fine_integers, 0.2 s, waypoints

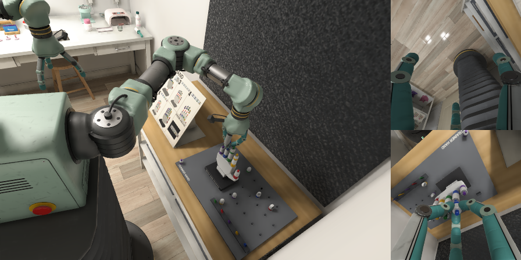R 130 -605 218, 0 0 -100, 66 -75 0, 10, tips 0 -11 145, 12 7 145, -11 7 145. L 482 -13 337, 0 0 -100, 0 -100 0, 142, tips 0 82 147, 71 -41 147, -71 -41 147. Base. Camera -326 -276 820, 65 -26 -71, -27 -96 11
12997,-60466,21819,29340,11150,37,975,0,-1116,14476,1237,709,14517,-1131,680,14529,48211,-1295,33661,-31405,-10,27,14210,0,8201,14657,7110,-4105,14653,-7109,-4104,14653,0,0,0

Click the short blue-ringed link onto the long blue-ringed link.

12972,-60286,21536,29185,11089,149,3310,0,1741,12381,-2407,-1311,11111,2476,-1426,11032,48199,-1358,33652,-31412,-1,9,14210,0,8202,14656,7110,-4105,14653,-7109,-4104,14653,2,1,1
